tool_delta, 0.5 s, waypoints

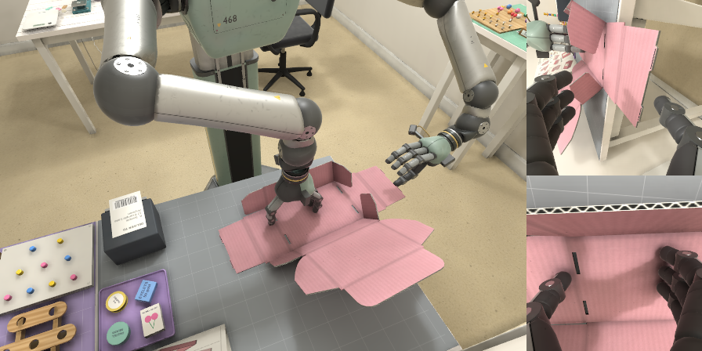R 60 667 435, 0 100 0, 89 0 46, 100, tips 0 -60 145, 23 57 146, 0 58 146, -23 58 146. L 355 643 534, -83 41 -39, 37 91 18, 92, tips 0 56 145, 23 -54 147, 0 -54 147, -23 -54 147. Base. Camera 686, -2 77 64, 100 2 0

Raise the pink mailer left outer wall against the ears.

R502498509501500499499t500501501i500499502m500499501r500500500 L498491521503500500501t500500500i500500500m500500500r500500500 B500500500
